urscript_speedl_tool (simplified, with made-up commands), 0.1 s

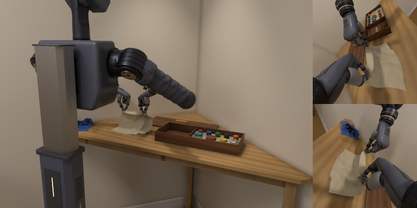R -70 429 1582, 0 100 0, -79 0 61, 0, tips 15 40 123, 17 55 124, 7 45 63, -10 43 56, -22 42 51. L -196 430 1641, 0 100 -1, -100 0 4, 0, tips 15 -40 123, 17 -54 124, 6 -45 63, -10 -43 56, -22 -42 51. Base. Camera 550, 0 24 97, 100 -1 0

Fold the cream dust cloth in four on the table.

right: speedl(in_tool([-0.053, 0.012, 0.045, 0.00, 0.00, 0.00]), a=5)
right: rq_move(255)
right: set_thumb([0.000, 0.000, 0.000])
right: set_index([0.000, 0.000, 0.000])
right: set_middle([0.000, 0.000, 0.000])
right: set_ring([0.000, 0.000, 0.000])
right: set_little([0.000, 0.000, 0.000])
left: speedl(in_tool([-0.049, -0.020, 0.042, 0.00, 0.00, 0.00]), a=5)
left: rq_move(255)
left: set_thumb([0.000, 0.000, 0.000])
left: set_index([0.000, 0.000, 0.000])
left: set_middle([0.000, 0.000, 0.000])
left: set_ring([0.000, 0.000, 0.000])
left: set_little([0.000, 0.000, 0.000])
set_base([0.000, 0.000, 0.00])
